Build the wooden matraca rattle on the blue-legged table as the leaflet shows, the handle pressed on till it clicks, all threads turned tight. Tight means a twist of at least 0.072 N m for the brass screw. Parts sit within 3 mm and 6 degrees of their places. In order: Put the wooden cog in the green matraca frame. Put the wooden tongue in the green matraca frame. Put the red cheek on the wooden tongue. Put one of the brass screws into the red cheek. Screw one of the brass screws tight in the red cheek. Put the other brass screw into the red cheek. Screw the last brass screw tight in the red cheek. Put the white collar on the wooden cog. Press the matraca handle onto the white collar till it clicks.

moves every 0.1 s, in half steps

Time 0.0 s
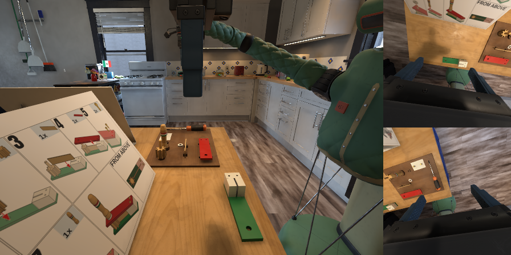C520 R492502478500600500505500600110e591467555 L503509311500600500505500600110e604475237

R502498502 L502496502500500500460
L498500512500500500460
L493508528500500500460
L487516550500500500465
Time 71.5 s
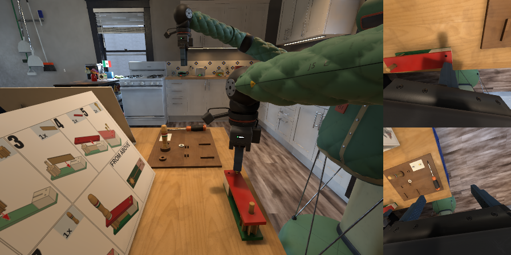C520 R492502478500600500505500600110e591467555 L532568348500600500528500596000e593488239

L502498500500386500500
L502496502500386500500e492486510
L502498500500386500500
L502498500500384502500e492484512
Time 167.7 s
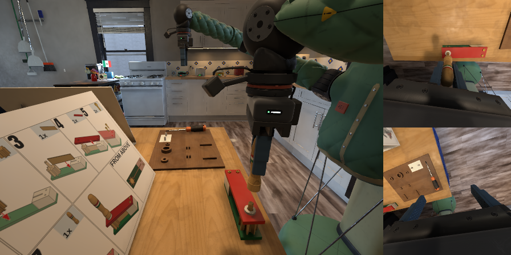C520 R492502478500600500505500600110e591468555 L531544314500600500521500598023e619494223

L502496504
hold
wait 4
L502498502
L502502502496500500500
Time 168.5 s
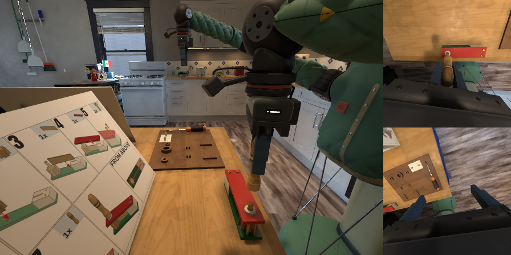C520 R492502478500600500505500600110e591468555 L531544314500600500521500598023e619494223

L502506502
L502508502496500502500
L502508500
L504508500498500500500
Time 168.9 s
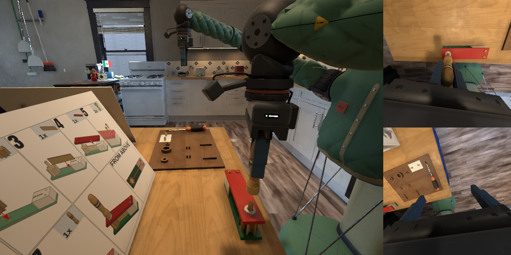C520 R492502478500600500505500600110e591468555 L531547314499600498521502598023e618494223

L504508502
L502508502
L502508502
L502508502
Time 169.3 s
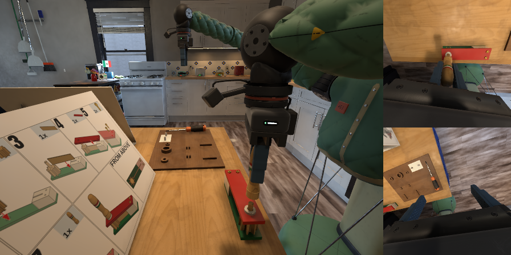C520 R492502478500600500505500600110e591468555 L531549314500600497521503598023e618495223

L502506502
L502506502
L502508502
L502508502
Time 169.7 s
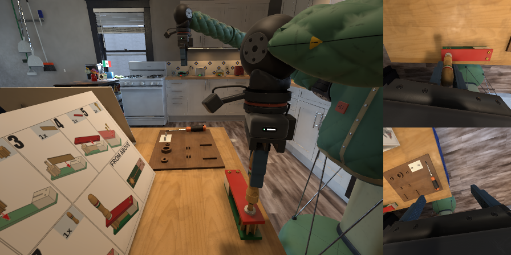C520 R492502478500600500505500600110e591468555 L531551314500600497521503598023e617496223

L502508502
L502506502
L502506502
L502506502
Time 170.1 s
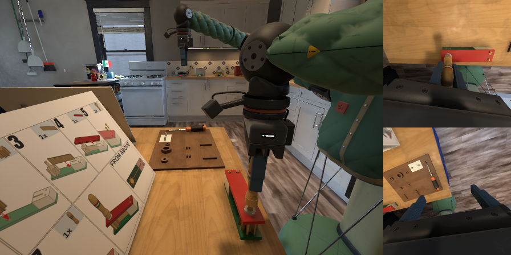C520 R492502478500600500505500600110e591468555 L531554314500600497521503598023e617497223

L502506502
L502506502
L504506502
L504506502
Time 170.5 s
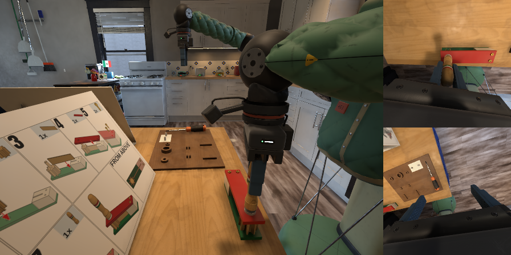C520 R492502478500600500505500600110e591468555 L531556314500600497521503598023e617497223

L502506502
L502504502
L502504502
L502506502
L502508502e490494506
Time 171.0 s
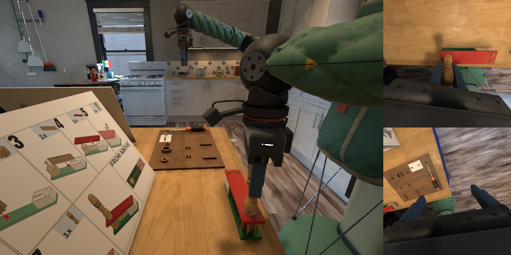C520 R492502478500600500505500600110e590468555 L531557314499600497521503598023e617498223

L502512502
hold
hold
hold
L502504500
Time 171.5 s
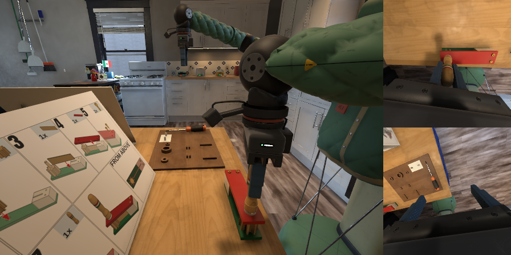C520 R492502478500600500505500600110e590468555 L531557314499600497521503598023e617497223

L502498500
L502492502
L504488502
L504488502
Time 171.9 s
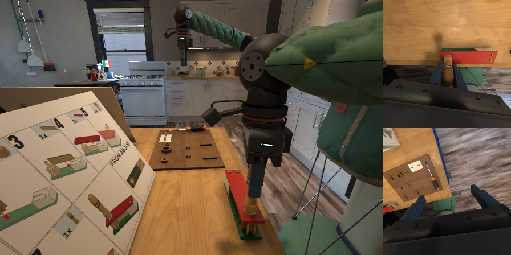C520 R492502477500600500505500600110e590468555 L531556314500600497521503598023e617497223

hold
hold
hold
L502500502
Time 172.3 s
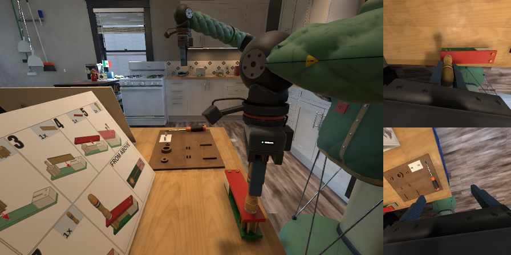C520 R492502478500600500505500600110e591468555 L531556314500600497521503598023e617497223

L502502502
L502502502
L502500502
hold
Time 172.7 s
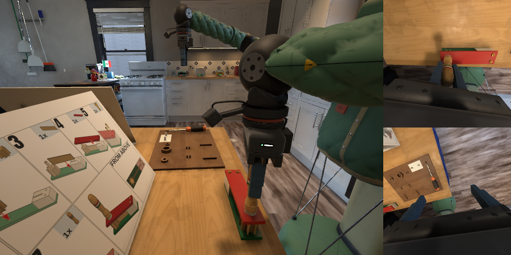C520 R492502478500600500505500600110e591468555 L531557314500600497521503598023e617497223

L502498502500500500537
hold
hold
hold
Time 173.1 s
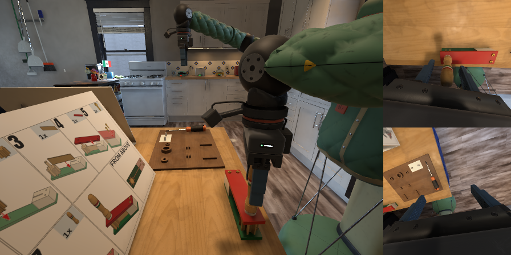C520 R492502478500600500505500600110e591468555 L531557314500600497521503598060e617497223

hold
hold
L502478502
L502458502
L502436502e494476508
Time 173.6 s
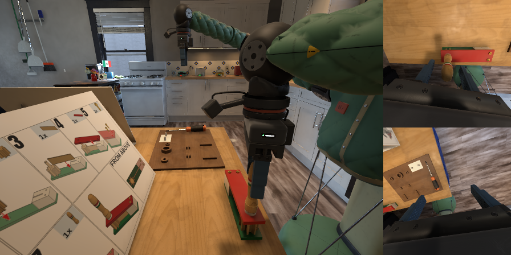C520 R492502477500600500505500600110e591468555 L531553314500600497521503598060e617496223

L504422502e494470510
L504410508e490464514
L504404516e484462518
L505412542e469452531
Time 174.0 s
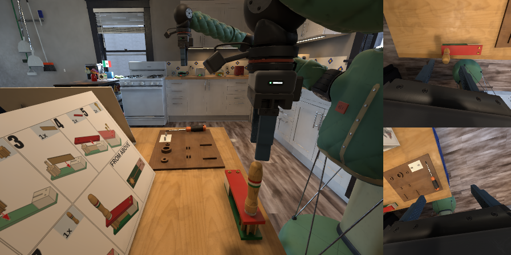C520 R492502478500600500505500600110e591468555 L531534317500600497521503598060e617490225

L505420568e455442541
L508442578e451444545
L507458574e453454543
L507478552e465470533
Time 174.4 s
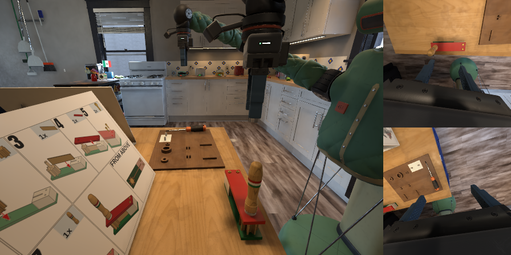C520 R492502478500600500505500600110e590468555 L532524330500600497521503598060e610479232

L505486532
L504492516
hold
hold
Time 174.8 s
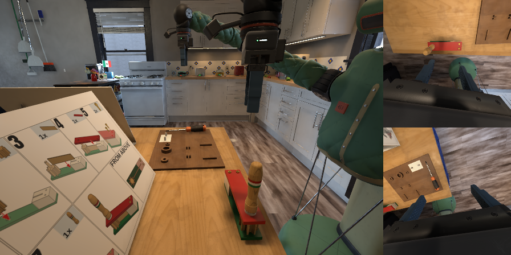C520 R492502478500600500505500600110e590468555 L532522334500600497521503598060e608476235

hold
hold
hold
hold
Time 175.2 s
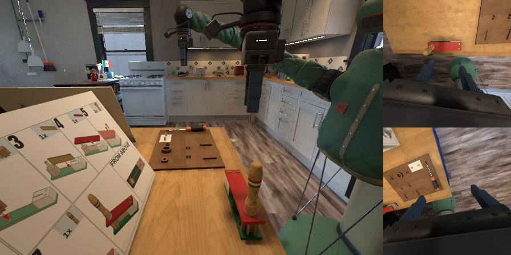C520 R492502478500600500505500600110e591468555 L532522334500600497521503598060e607477235

hold
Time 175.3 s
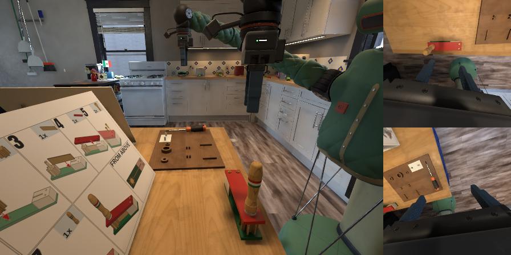C520 R492502478500600500505500600110e591468555 L532522334500600497521503598060e607477235

hold
hold
hold
hold
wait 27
done
